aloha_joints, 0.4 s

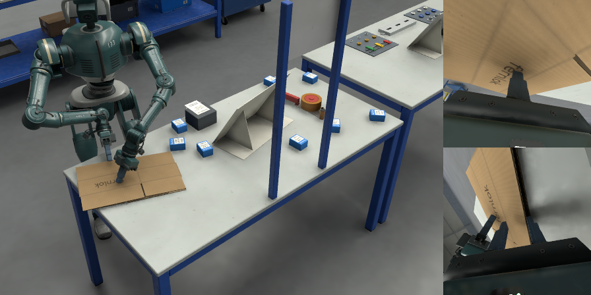R joints 66 26 -112 118 10 -92 25, 418 -82 35, 73 -9 -67, -67 8 -74, 41. L joints 73 4 -99 54 96 -44 -27, 566 -82 29, 16 -49 -86, 95 31 0, 0. Torso joints 402. Base. Camera 2273 -378 1468, -73 33 -60, 42 91 -1
[1.275, 0.076, -1.728, 0.947, 1.680, -0.763, -0.479, 0.00, 1.147, 0.445, -1.963, 2.053, 0.166, -1.609, 0.431, 0.37, 0.402, 0.000, 0.000, 0.000]

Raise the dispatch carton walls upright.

[1.266, 0.070, -1.731, 0.935, 1.681, -0.766, -0.486, 0.00, 1.160, 0.404, -2.047, 2.033, -0.047, -1.724, 0.501, 0.01, 0.402, 0.000, 0.000, 0.000]
